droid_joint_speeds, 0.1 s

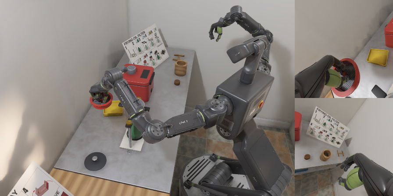R joints 120 66 -72 112 -92 107 -128, 403 -310 344, -1 0 -100, 99 -16 -1, 25, tips 15 27 124, 24 67 125, 6 67 125, -10 40 66, -21 39 59. L joints 95 75 -60 80 74 -87 14, 492 535 267, 1 1 -100, -97 -23 -1, 5, tips 15 -39 124, 23 -58 125, 6 -59 125, -10 -43 56, -22 -42 51. Torso joints 325. Base. Camera -319 1006 1049, 55 -53 -65, -70 -72 0

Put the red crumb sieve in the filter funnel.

[0.00, 0.00, 0.00, 0.00, 0.00, 0.00, 0.00, 0.74, 0.000, 0.000, 0.000, 0.000, 0.000, 0.000, 0.000, 0.000, 0.000, 0.000, 0.000, 0.000, 0.000, 0.000, 0.000, 0.04, 0.30, 0.14, 0.88, 0.18, -0.34, 0.56, 1.00, 0.000, 0.000, 0.000, 0.000, 0.000, 0.000, 0.000, 0.000, 0.000, 0.000, 0.000, 0.000, 0.000, 0.000, 0.000, 0.000, 0.000, 0.000, 0.00]
